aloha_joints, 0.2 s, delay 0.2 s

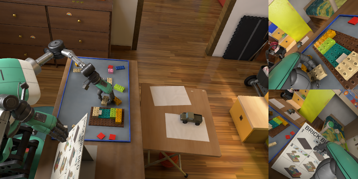R joints 159 63 -68 119 -75 111 -120, 423 -206 1033, 0 0 -100, 100 0 0, 96, tips 15 -12 123, 21 106 124, 4 106 125, -13 107 122, -28 104 102. L joints 129 60 -86 113 75 -74 45, 618 182 808, -1 0 -100, -98 18 1, 27, tips 15 -26 124, 23 -68 125, 6 -68 125, -10 -40 61, -21 -40 55. Torso joints 28. Base. Camera 648 -717 1821, 10 70 -71, 99 -3 11
[2.246, 1.050, -1.501, 1.979, 1.308, -1.284, 0.787, 0.28, 0.015, -0.026, 0.124, 0.023, -0.068, 0.125, 0.006, -0.068, 0.125, -0.010, -0.040, 0.061, -0.021, -0.040, 0.055, 2.773, 1.093, -1.183, 2.078, -1.309, 1.944, -2.100, 1.00, 0.015, -0.012, 0.123, 0.021, 0.106, 0.124, 0.004, 0.106, 0.125, -0.013, 0.107, 0.122, -0.028, 0.104, 0.102, 0.028, 0.000, 0.000, 0.000]

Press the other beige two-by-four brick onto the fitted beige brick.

[2.258, 1.043, -1.486, 1.967, 1.325, -1.304, 0.778, 0.13, 0.016, -0.041, 0.120, 0.023, -0.061, 0.123, 0.006, -0.060, 0.122, -0.010, -0.041, 0.057, -0.021, -0.040, 0.053, 2.773, 1.093, -1.183, 2.078, -1.309, 1.944, -2.100, 1.00, 0.015, -0.012, 0.123, 0.021, 0.106, 0.124, 0.004, 0.106, 0.125, -0.013, 0.107, 0.122, -0.028, 0.104, 0.102, 0.028, 0.000, 0.000, 0.000]
